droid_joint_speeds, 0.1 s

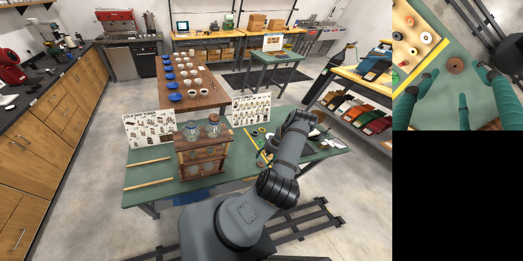R joints 71 -24 65 87 -8 33 -145, 394 -453 100, 0 0 -100, -100 1 0, 84. Torso joints 877. Base. Camera 18 150 951, 66 -16 -73, -23 -97 0

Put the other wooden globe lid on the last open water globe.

[-0.04, 0.05, 0.32, -0.20, 0.03, -0.14, 0.03, 0.34, 0.000, 0.000, 0.000, 0.00]
